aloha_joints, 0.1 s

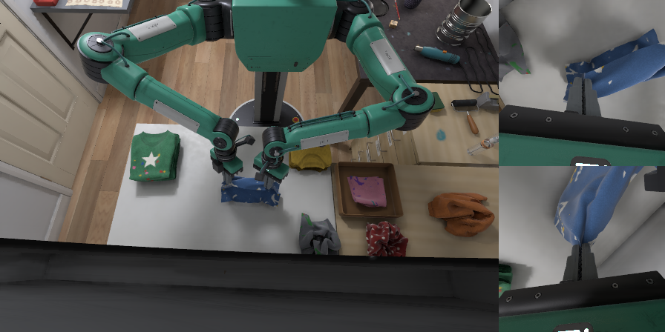R joints 113 38 -120 113 -100 65 -58, 596 -177 169, 34 -3 -94, 67 71 22, 3. L joints 96 14 -102 97 75 -74 -131, 606 -33 146, 33 -3 -94, -57 -80 -17, 2. Torso joints 597. Base. Camera 865 -86 970, -37 -2 -93, -2 100 -1
[1.684, 0.253, -1.788, 1.699, 1.312, -1.298, -2.280, 0.02, 1.973, 0.670, -2.098, 1.977, -1.749, 1.133, -1.015, 0.02, 0.597, 0.000, 0.000, 0.000]

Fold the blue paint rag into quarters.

[1.674, 0.260, -1.797, 1.752, 1.288, -1.297, -2.247, 0.01, 1.962, 0.682, -2.109, 2.036, -1.793, 1.139, -0.938, 0.02, 0.597, 0.000, 0.000, 0.000]
